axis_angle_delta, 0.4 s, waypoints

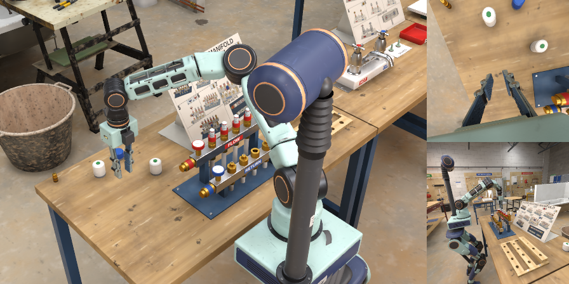R 549 195 139, 4 0 -100, 4 -100 0, 29. Base. Camera -567 875 1253, 57 -54 -62, -69 -72 0

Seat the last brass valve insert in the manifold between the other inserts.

position: 12.5 6.3 -2.7; rotation: 0.12 -0.84 0.53 18.8
base: 0.0 0.0 0.0
